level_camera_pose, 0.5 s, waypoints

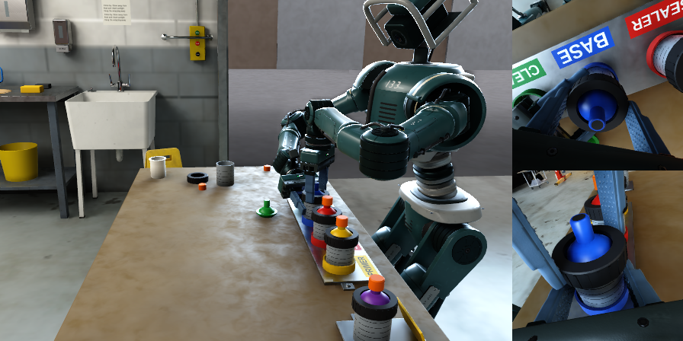R 155 444 1134, 32 34 -89, -94 0 -34, 56. L 158 403 1129, 0 100 0, -51 0 -86, 68. Base. Camera 490, 0 29 96, 100 -1 0
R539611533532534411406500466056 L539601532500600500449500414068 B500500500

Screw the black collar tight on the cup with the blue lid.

R539611533532534412406500466047 L539601532500600500468500405079
